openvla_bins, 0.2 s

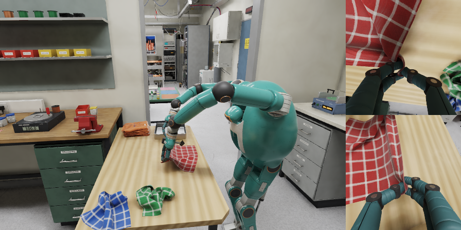R -41 142 1367, -27 94 -21, -96 -27 2, 0, tips 0 -1 141, 12 6 145, -12 3 144. L -46 250 1105, -25 91 34, 13 38 -92, 0, tips 0 3 141, 12 -8 145, -12 -4 145. Base. Camera 668, -2 -95 -32

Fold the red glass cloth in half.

116 128 127 128 128 127 0 128 128 128 128 128 128 128 128 128 116 128 126 128 128 128 0 128 128 128 128 128 128 128 128 128 128 128 128
